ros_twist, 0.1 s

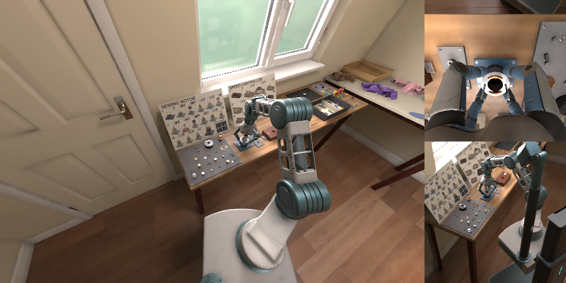R 619 -56 789, 0 0 -100, 31 95 0, 50, tips 0 -34 156, 34 0 157, 0 35 157, -35 0 157. Base. Head -1 50. Camera 17 162 1497, 64 -1 -77, -1 -100 0

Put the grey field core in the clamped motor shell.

twist: {linear: {x: 0.001, y: -0.001, z: -0.007}, angular: {x: 0.00, y: 0.00, z: 0.00}}
gripper: {position: 0.025}
thumb: {thumb_x: 0.000, thumb_y: -0.041, thumb_z: 0.010}
index: {index_x: 0.082, index_y: 0.000, index_z: 0.039}
middle: {middle_x: -0.010, middle_y: 0.080, middle_z: 0.039}
ring: {ring_x: -0.093, ring_y: 0.000, ring_z: 0.039}
cmd_vel: {linear: {x: 0.000, y: 0.000}, angular: {z: 0.00}}
head: {pan: 0.00, tilt: 0.00}
